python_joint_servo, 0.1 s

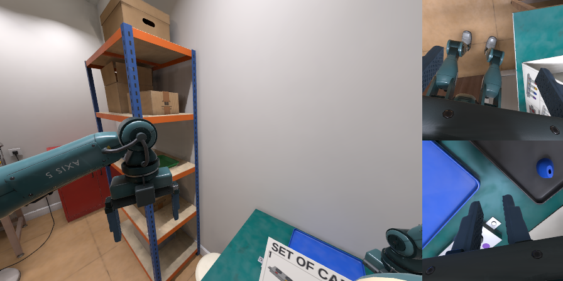R joints 29 118 -90 102 118 -33 71, 126 -616 89, 0 0 -100, -98 21 0, 25. L joints 98 4 -72 84 -83 109 -98, 415 -43 372, 0 0 -100, 0 -100 0, 110. Torso joints 454. Base. Camera 112 -44 633, 86 -45 -24, -47 -88 0
right.servo_j([0.509, 2.064, -1.566, 1.773, 2.052, -0.582, 1.232])
right.gripper.move(0.025)
left.servo_j([1.716, 0.079, -1.260, 1.470, -1.452, 1.902, -1.706])
left.gripper.move(0.110)
torso.move(0.454)
base.move(0.000, 0.000, 0.000)

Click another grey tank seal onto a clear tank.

right.servo_j([0.561, 2.116, -1.735, 1.792, 2.134, -0.498, 1.176])
